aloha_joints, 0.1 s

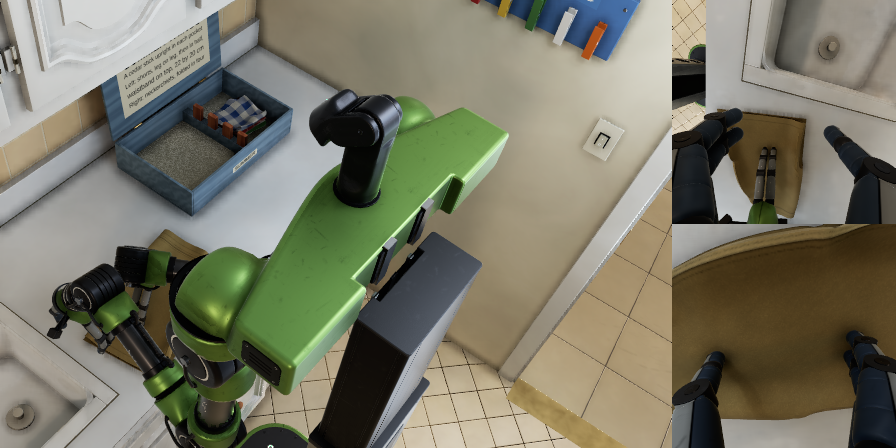R joints -35 16 75 141 101 102, 499 -11 19, 0 1 -100, -32 95 1, 126, tips 0 -75 145, 12 75 147, -12 74 147. L joints -5 -4 122 -11 -80 -164, 473 204 145, -2 -1 -100, 98 21 -2, 89, tips 0 54 146, 12 -53 147, -12 -53 147. Torso joints 757. Base. Camera -259 630 1539, 28 -58 -77, -79 -59 15
[-0.094, -0.075, 2.128, -0.192, -1.404, -2.868, 0.71, 0.000, 0.054, 0.146, 0.012, -0.053, 0.147, -0.012, -0.053, 0.147, -0.606, 0.279, 1.317, 2.469, 1.770, 1.776, 1.00, 0.000, -0.075, 0.145, 0.012, 0.075, 0.147, -0.012, 0.074, 0.147, 0.757, 0.000, 0.000, 0.000]

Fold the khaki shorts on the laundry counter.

[-0.094, -0.074, 2.127, -0.192, -1.405, -2.868, 0.71, 0.000, 0.053, 0.146, 0.012, -0.053, 0.147, -0.012, -0.053, 0.147, -0.601, 0.268, 1.326, 2.458, 1.700, 1.690, 1.00, 0.000, -0.075, 0.146, 0.012, 0.074, 0.147, -0.012, 0.074, 0.147, 0.756, 0.000, 0.000, 0.000]
